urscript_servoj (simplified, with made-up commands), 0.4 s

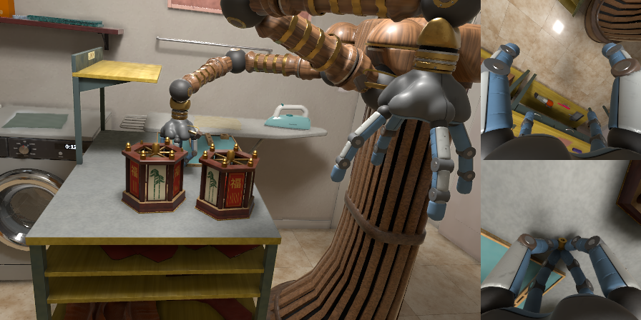R joints 34 89 -104 100 86 -77 65, 673 -103 45, 0 0 -100, 100 4 0, 11, tips 0 -20 177, 19 4 176, 1 11 172, -12 -1 173. L joints 10 110 75 126 -115 -90 -49, 201 656 340, 0 0 -100, 0 -100 0, 195, tips 0 110 179, 110 0 179, 0 -110 179, -110 0 179. Torso joints 328. Base. Camera 511 1218 544, -6 -94 -33, -99 2 10
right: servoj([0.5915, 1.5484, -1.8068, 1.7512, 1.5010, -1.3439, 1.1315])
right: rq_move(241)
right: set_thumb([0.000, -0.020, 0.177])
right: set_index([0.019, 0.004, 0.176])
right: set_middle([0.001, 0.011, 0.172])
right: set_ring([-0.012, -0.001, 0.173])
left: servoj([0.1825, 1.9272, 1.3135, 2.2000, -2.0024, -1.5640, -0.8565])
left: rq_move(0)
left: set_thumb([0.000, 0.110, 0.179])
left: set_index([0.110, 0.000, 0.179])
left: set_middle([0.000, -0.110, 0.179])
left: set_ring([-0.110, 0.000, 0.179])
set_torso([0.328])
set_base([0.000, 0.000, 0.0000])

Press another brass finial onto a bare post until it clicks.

right: servoj([0.5904, 1.5697, -1.8011, 1.7551, 1.5238, -1.3470, 1.1311])
right: rq_move(255)
right: set_thumb([0.000, -0.012, 0.173])
right: set_index([0.010, -0.006, 0.171])
right: set_middle([0.000, 0.009, 0.172])
right: set_ring([-0.011, 0.000, 0.172])
left: servoj([0.1817, 1.9293, 1.3092, 2.1973, -2.0065, -1.5669, -0.8547])
set_torso([0.326])
set_base([0.000, 0.000, -0.0002])
